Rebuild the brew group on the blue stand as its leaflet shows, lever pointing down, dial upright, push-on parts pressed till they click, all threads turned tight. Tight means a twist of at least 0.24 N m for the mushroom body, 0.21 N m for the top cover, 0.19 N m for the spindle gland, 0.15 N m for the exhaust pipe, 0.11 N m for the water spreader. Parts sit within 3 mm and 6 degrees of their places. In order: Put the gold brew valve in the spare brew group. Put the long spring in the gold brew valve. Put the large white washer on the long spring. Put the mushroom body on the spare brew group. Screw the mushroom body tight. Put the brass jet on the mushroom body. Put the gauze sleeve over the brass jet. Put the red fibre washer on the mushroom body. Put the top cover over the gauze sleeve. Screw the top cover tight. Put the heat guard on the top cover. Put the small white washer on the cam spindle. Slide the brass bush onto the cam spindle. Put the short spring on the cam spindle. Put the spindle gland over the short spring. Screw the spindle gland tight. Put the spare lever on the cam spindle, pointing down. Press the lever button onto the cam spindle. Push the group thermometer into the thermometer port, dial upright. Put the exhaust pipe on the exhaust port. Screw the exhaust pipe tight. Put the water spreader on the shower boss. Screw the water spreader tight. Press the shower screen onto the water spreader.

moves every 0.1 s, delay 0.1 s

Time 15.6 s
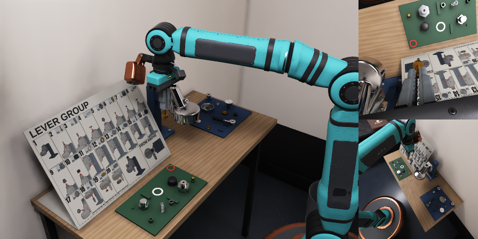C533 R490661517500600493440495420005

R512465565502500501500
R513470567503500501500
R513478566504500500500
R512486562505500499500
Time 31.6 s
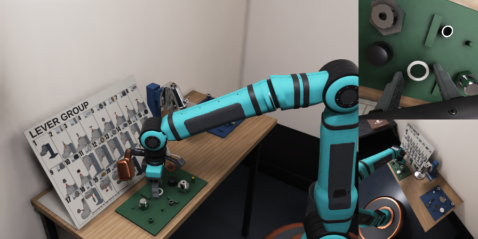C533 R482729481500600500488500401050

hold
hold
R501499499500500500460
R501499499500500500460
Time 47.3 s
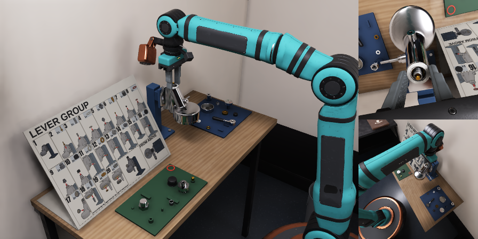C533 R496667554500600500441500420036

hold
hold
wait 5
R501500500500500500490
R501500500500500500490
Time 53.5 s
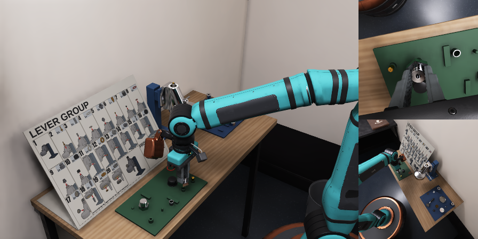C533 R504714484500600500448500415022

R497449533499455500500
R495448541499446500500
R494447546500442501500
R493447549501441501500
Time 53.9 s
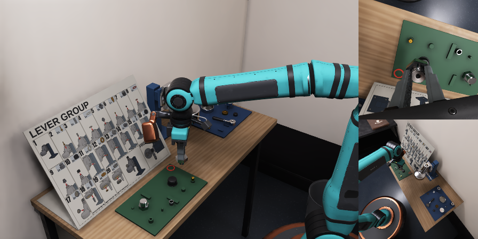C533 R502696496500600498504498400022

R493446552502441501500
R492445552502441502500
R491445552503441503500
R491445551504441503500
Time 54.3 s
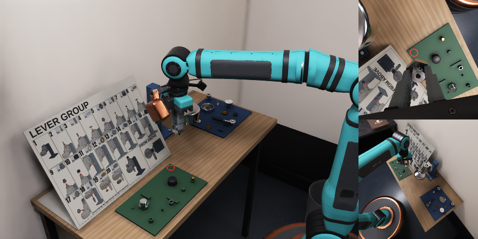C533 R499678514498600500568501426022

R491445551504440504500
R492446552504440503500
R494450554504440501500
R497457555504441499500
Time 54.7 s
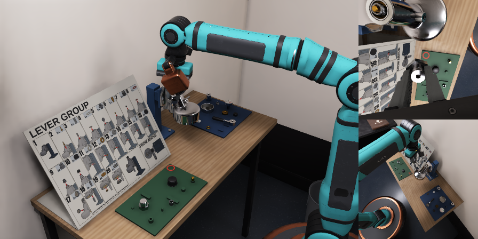C533 R496660532494600501599506489022

R500466555504444497500
R502476550502451495500
R504486542501460495500
R504499528500473496500
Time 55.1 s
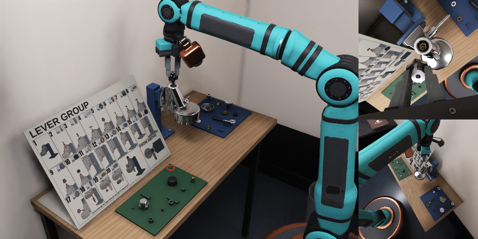C533 R496651549498600500588502547022

R503509516500485497500
R502516506
R501517502
R502514500
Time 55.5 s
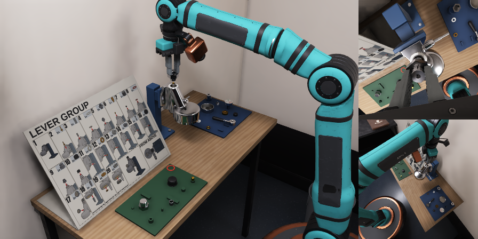C533 R496655554500600500581500559022

R502509500
R502505500
hold
hold
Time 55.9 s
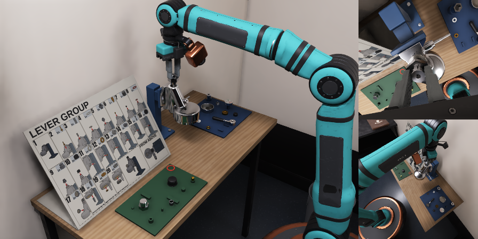C533 R496658554500600500581500559022

R501498500
R501496500
hold
R501497499
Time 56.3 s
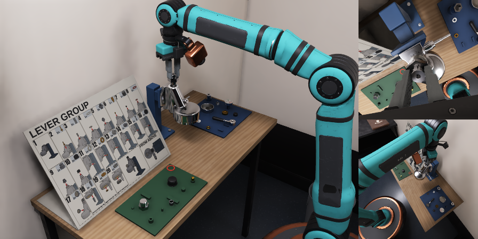C533 R496657554500600500581500559022

R501499499
R501501499
hold
R502501500
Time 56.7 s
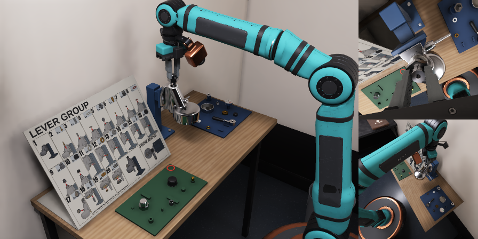C533 R496657554500600500581500559022

hold
hold
hold
R501498499
R501497499
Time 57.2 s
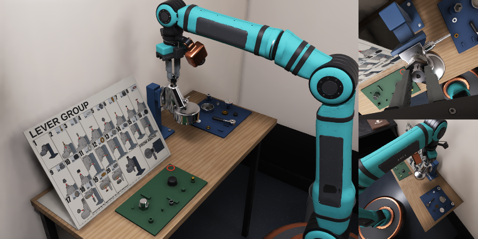C533 R496658554500600500581500559022

R501496499
R501497499
R501499500
R502501500
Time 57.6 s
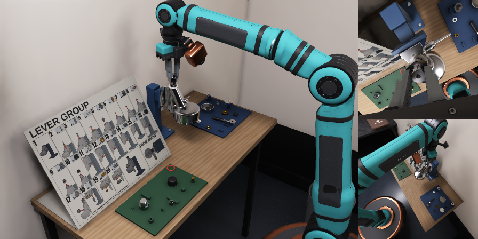C533 R496657554500600500581500559022

R502501500
R502501499
hold
hold
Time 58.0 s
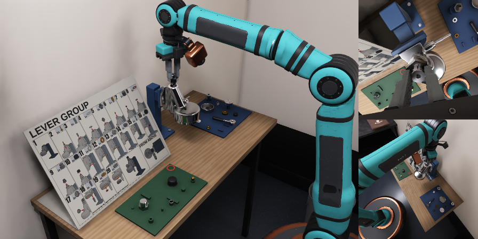C533 R496657554500600500581500559022

R502499500
R502497501
R502496501
R502497501
R502499500
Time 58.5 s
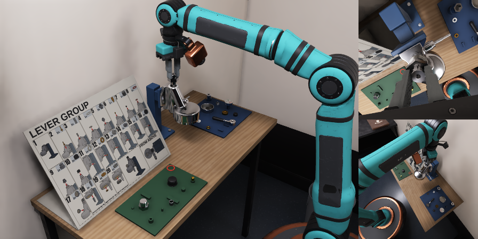C533 R496657554500600500581500559022

hold
R502501499
R501501499
hold
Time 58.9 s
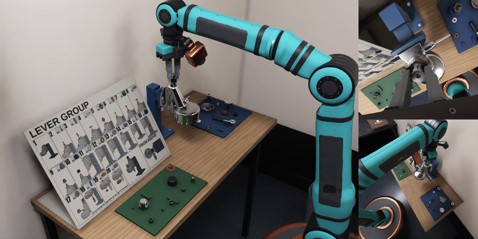C533 R496658554500600500581500559022

hold
hold
R502498500
hold
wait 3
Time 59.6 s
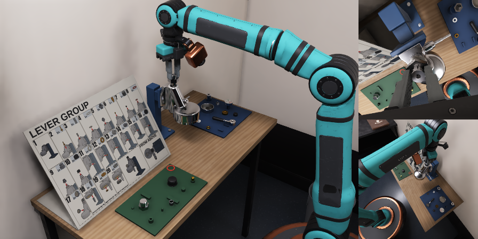C533 R496658554500600500581500559022

R502498499
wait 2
R502501500
R501503499
R501504499
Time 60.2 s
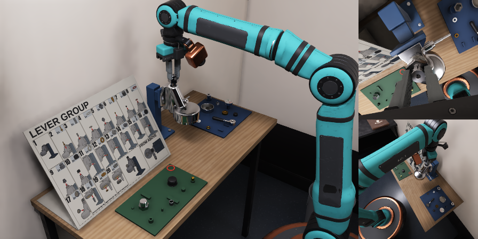C533 R496659554500600500581500559022

R501503499
R502502500
hold
hold
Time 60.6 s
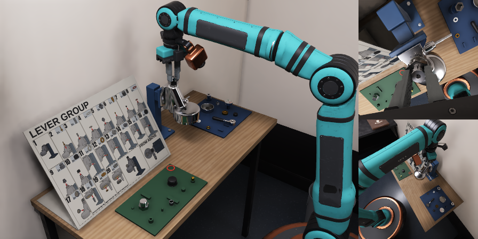C533 R496660554500600500581500559022

hold
R501500499
R501502499
R501503500
R502503500500503500500
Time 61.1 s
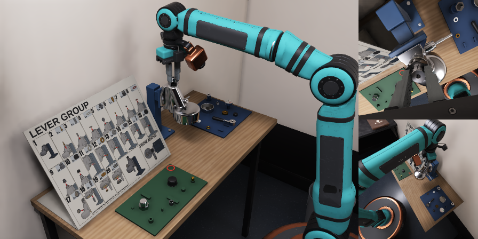C533 R496661554500600500581500559022

R502501500500522500500
R502500499500544500500
R502499500500560500500
R502499500500566500500
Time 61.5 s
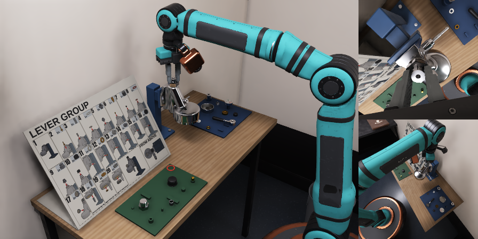C533 R496662554500600500598500522022

R502499500500568500500
R502499500500569500500
R502499500500569500500
R502499500500569500500
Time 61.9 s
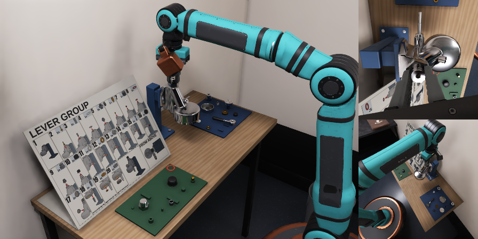C533 R496662554500600500583500444022

R502499500500568500500
R502499500500568500500
R502499500500569499500
R502499500500569499500
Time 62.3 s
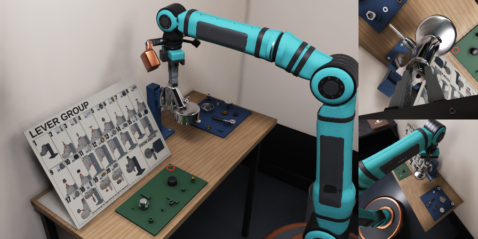C533 R496662554500600500516500401022

R502499500500569500500
R502499500500568500500
R502499500500568500500
R502499500500568500500
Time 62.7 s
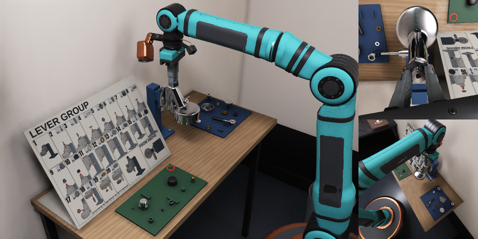C533 R496662554500600500439500421022

R502499499500569500500
R502499499500569500500
R502499499500568500500
R502499499500568500500
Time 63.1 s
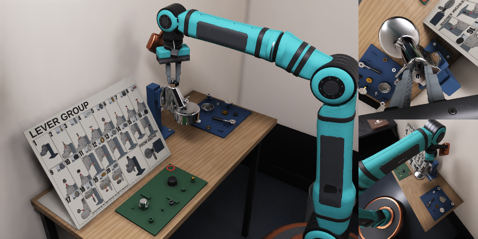C533 R496662554499600500400499490022

R502499499500568500500
R502499499500568500500
R502499499500568500500
R502499499500568500500
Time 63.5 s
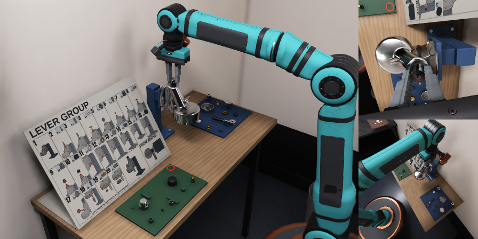C533 R496662554499600500424499565022

R502499499499569500500
R502499499499568500500
R502499499500559500500
R502499499500543500510
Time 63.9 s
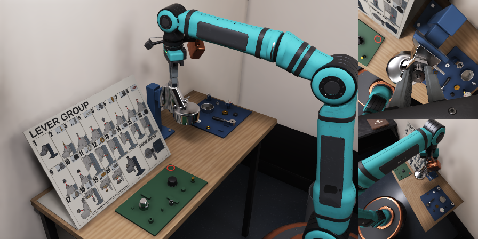C533 R496662554500600501493499600022

R502500499499526500506
hold
R501499501500490500500
R501499500500464500500
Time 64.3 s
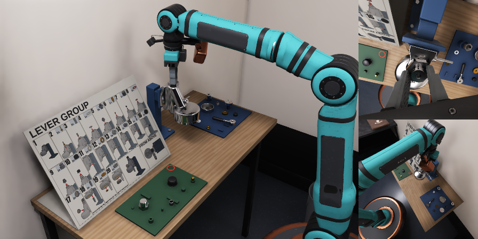C533 R496662554500600500516500599028

R501498500500444500500
R501499500500435500500
R501498500500432500500
R502499500500432501500
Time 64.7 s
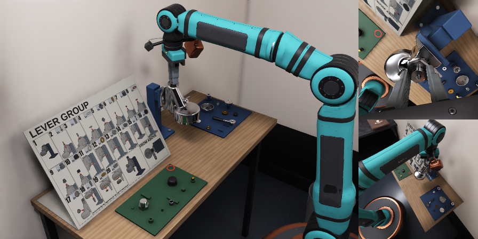C533 R496662554500600500455500589028

R502498499500432501500
R502499499500432501500
R501498499501432500500
R501499500501431500500
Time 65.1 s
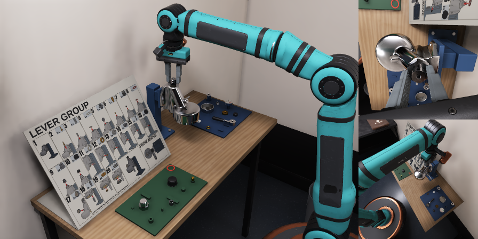C533 R496662554500600500402500518028

R501498500500432501500
R502498500500432501500
R502498500500432501500
R502499500500432500500
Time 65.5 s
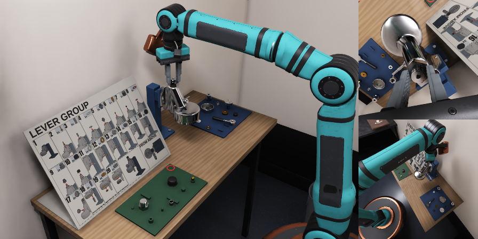C533 R496662554500600500414500449028

R501499500500432500500
R501499500500432500500
R501498499500431500500
R502498499499431500500
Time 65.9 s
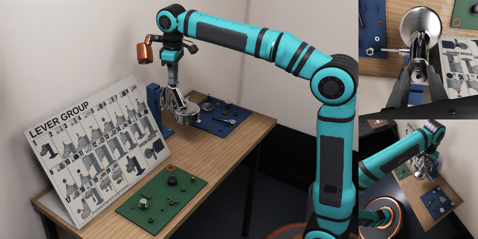C533 R496662554500600500488500401028

R502498499499432500500
R502499500499432500500
R501499500500432500500
R501499500500432500500
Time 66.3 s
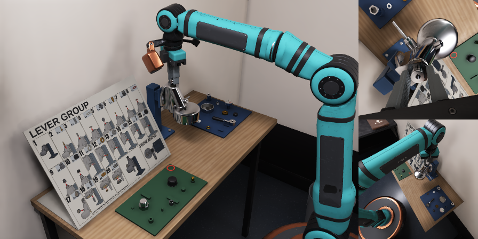C533 R496662554500600500564500423028

R501498500500432500500
R502498500500432500500
R502498500500439500500
R502499499500454500500
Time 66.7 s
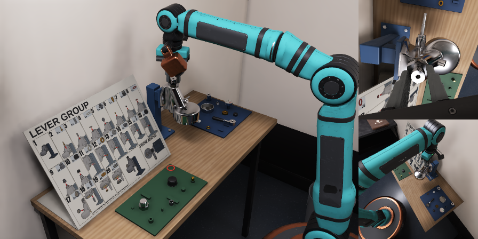C533 R496662554500600500599500483028

R501499499500471500472
R501499499500486500500
hold
hold
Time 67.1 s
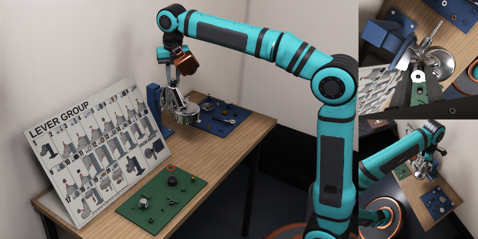C533 R496662554500600500598500518021

hold
hold
R502499500500522500500
R502499500500545500500
R502499500500562500500
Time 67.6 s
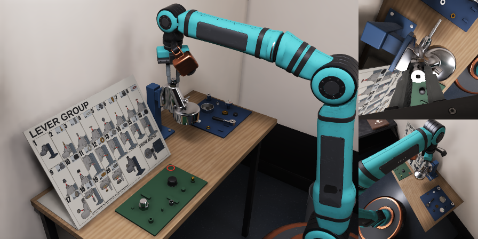C533 R496662554500600500600500497021

R502499500500567500500
R502499500500568500500
R502499500500569500500
R502499500500569500500
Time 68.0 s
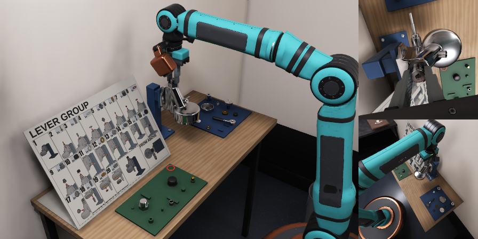C533 R496662554500600500567500426021

R502499500500569500500
R502499500500569500500
R502499500500569500500
R502499500500569500500
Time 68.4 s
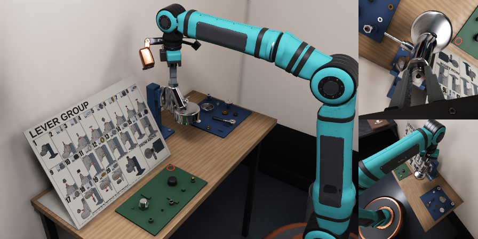C533 R496662554500600500492500400021

R502499500500569500500
R502499499500569500500
R502499499500568500500
R502499499500568500500
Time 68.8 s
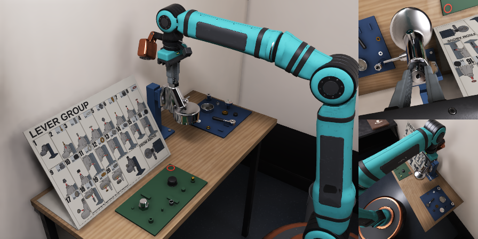C533 R496662554500600500422500438021

R502499499500568500500
R502499499500569500500
R502499499500569500500
R502499499500568500500
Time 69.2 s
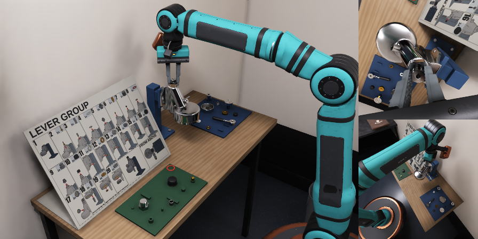C533 R496662554500600500401500515021

R502499499500568500500
R502499499500568500500
R502499499500569500500
R502499499500569500500
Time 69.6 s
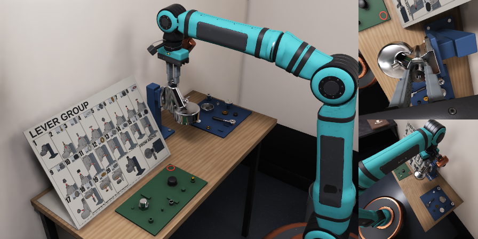C533 R496662554500600500434500576021

R502499499500567500500
R502499499500555500500
R502499499500539500510
R502499499500522500507
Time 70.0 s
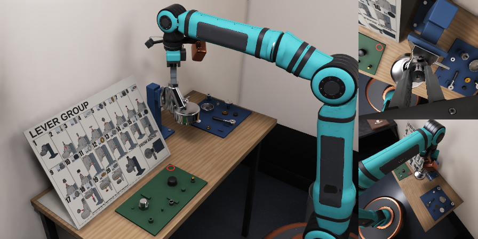C533 R496663554500600500507500600031

R501498500500509500500
R501498500500485500500
R501499500500460500500
R502499500500442500500
